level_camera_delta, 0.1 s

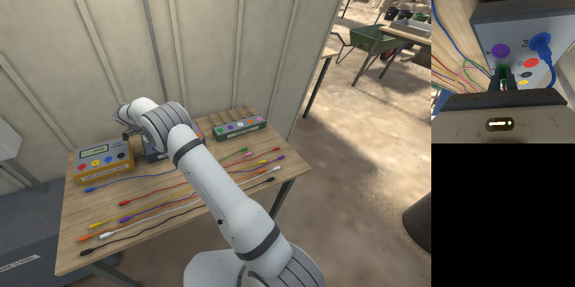R -240 650 631, 45 87 20, -40 0 92, 12. Base. Camera 732, 0 72 69, 100 0 0

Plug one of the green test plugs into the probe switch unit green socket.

R500498500500500500512 B500500500
